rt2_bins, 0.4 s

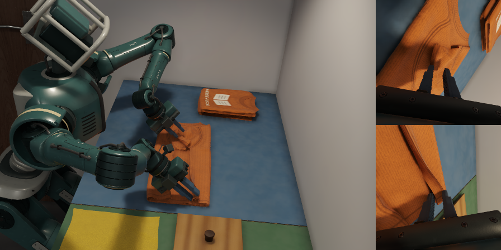R 463 -150 829, 76 -1 -66, 66 0 76, 18. L 392 176 843, 58 32 -75, 66 36 66, 21. Base. Camera 445 -1215 1708, -1 86 -51, 100 6 8

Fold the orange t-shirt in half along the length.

0 128 128 141 128 157 128 172 128 128 140 118 146 127 145 128 128 128
